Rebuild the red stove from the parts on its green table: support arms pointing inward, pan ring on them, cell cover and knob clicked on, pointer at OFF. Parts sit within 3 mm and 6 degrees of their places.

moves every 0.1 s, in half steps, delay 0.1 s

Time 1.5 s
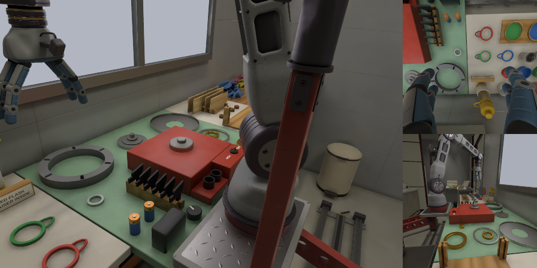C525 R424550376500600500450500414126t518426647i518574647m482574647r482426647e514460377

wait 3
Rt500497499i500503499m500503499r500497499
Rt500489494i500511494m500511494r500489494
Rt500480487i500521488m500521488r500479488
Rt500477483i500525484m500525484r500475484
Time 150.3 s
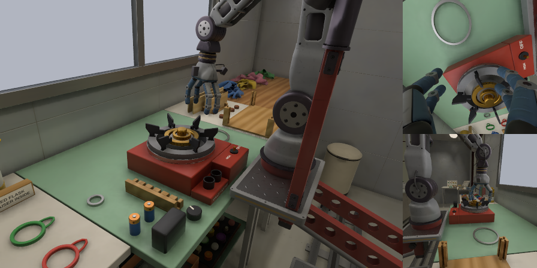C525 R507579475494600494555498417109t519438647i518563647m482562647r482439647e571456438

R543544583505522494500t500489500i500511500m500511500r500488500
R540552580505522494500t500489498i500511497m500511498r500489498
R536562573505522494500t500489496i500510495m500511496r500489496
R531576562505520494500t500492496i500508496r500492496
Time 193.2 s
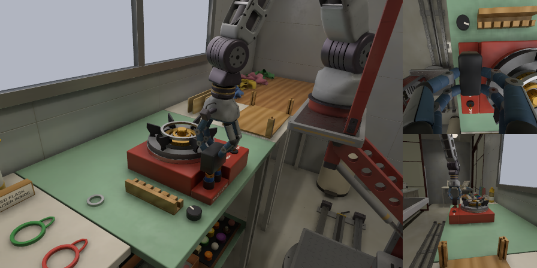C525 R517588409500600501413499550033t519477645i518526646m482526646r482476645e559445434

R501526498504500501500
R501522498t499543472i500440449r500558454
R502516499502498499500
R502516499
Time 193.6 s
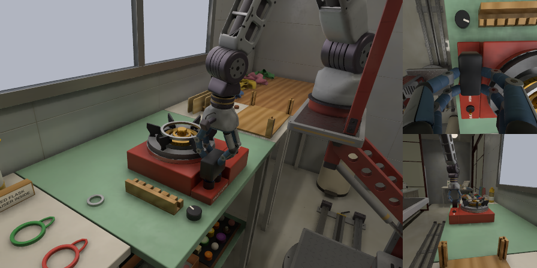C525 R518593409500600504413498550033t519477645i518526646m482526646r482476645e557448431

R499520498
R500524500
R500528500
R498526501
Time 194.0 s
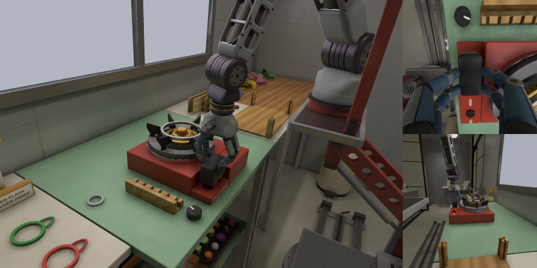C525 R518597409500600504413498549033t519477645i518526646m482526646r482476645e555450430

R498520501
R500510500
hold
hold
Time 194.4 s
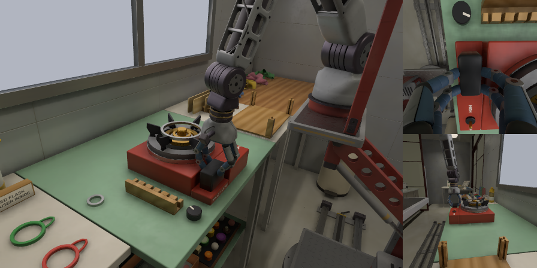C525 R518601409500600504413498549033t519476644i518526645m482526646r482476645e553453429

R499510498
R499518498
R499522498t500543473i500440451r500558455
R498526499t500544473i500441454m500441453r500558453
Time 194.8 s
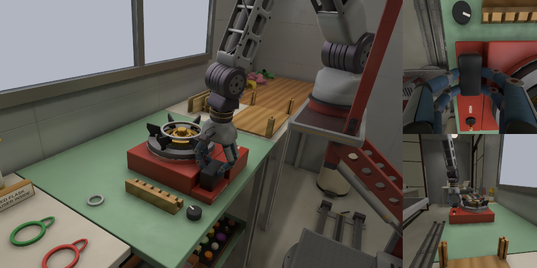C525 R518601409500600504413498549033t519477644i518526644m482526645r482476645e553453429

R497526497
hold
hold
R499514496
R499502496
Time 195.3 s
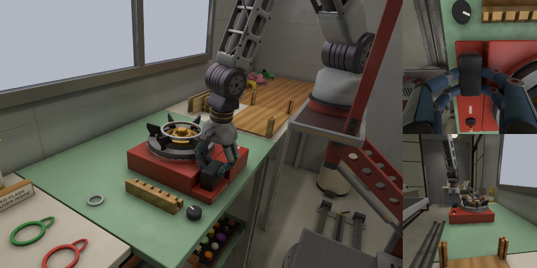C525 R518601409499600504413498549033t519476643i518526644m482526645r482476645e552453429

R499498496
R497496497
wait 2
Rt500525490i500463484m500463483r500537483
R498498494t500499500i500499500m500499500r500501500
Ri500500501m500500501r500500501
R497500497i500499500m500499500r500500499
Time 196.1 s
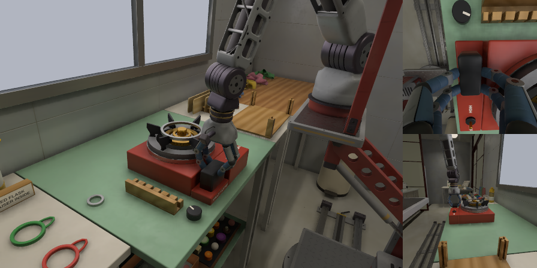C525 R518601409500600504413498549035t519476644i518527645m482527646r482476646e553453429

Rt500500499i500499500m500499500r500500499
Rt500499500i500499499m500499499r500500499
R499500498t500498500i500501499m500502499r500498500
R499496498t500498500
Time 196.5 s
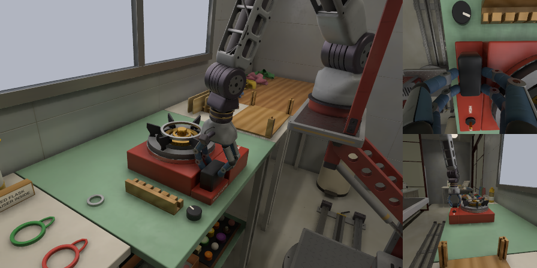C525 R518601409500600504413498549040t519473644i518529645m482529646r482473645e553453429

R500480500i500501499
R500458500t500501500i500501500
R500442500t500501500
R500438500t500498501i500502501m500502500r500496500
